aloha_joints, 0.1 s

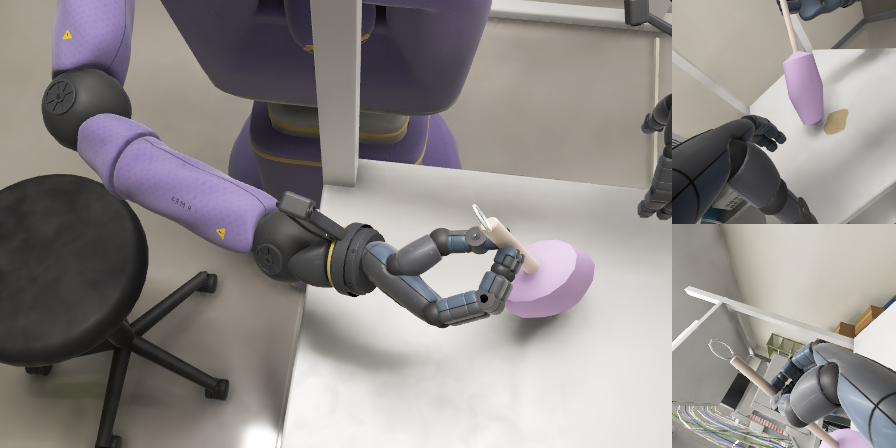R joints 88 0 -75 69 34 16 146, 591 205 1053, -38 81 45, 90 44 -3, 1, tips 16 31 105, 26 47 106, 7 47 106. L joints 16 65 35 142 75 -103 36, 409 388 921, 0 0 -100, -100 0 0, 83, tips 17 11 104, 26 -92 107, 7 -92 107. Torso joints 171. Camera 812 115 1538, -43 -7 -90, -14 99 -2
[0.281, 1.138, 0.612, 2.478, 1.303, -1.801, 0.623, 1.00, 0.017, 0.011, 0.104, 0.026, -0.092, 0.107, 0.007, -0.092, 0.107, 1.544, -0.003, -1.311, 1.212, 0.585, 0.277, 2.541, 0.01, 0.016, 0.031, 0.105, 0.026, 0.047, 0.106, 0.007, 0.047, 0.106, 0.171]

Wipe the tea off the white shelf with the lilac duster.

[0.282, 1.138, 0.611, 2.479, 1.304, -1.801, 0.624, 1.00, 0.017, 0.011, 0.104, 0.026, -0.092, 0.107, 0.007, -0.092, 0.107, 1.540, -0.071, -1.346, 1.089, 0.577, 0.383, 2.554, 0.00, 0.023, 0.064, 0.086, 0.026, 0.024, 0.090, 0.007, 0.034, 0.099, 0.171]
